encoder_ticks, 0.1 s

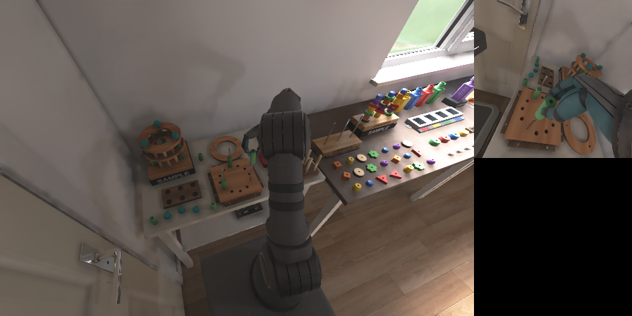R joints 9 35 -25 85 46 91 -108, 441 -86 210, -28 10 -96, 34 94 0, 15, tips 13 24 104, 20 51 105, 5 52 106. Torso joints 576. Base. Camera 12 132 744, 61 -22 -76, -34 -94 0
2146,2442,1760,3021,2575,3084,816,15,13,24,104,20,51,105,5,52,106,576,0,0,2048

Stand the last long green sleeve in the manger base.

2153,2477,1772,3042,2586,3042,781,0,14,36,102,19,46,104,5,46,103,576,0,0,2048
